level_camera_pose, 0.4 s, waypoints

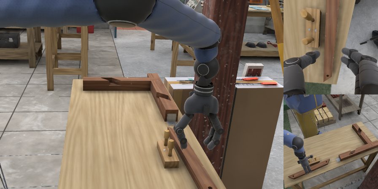R 215 548 969, 1 100 -1, 98 0 21, 65, tips 0 -45 176, 15 43 178, -15 44 178. Base. Camera 644, 2 37 93, 100 -6 0
R554637492501600499598500521065t500500500i500500500m500500500 B500500500

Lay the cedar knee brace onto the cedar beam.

R553652492500600500598500521054t500504500i500496500m500495500
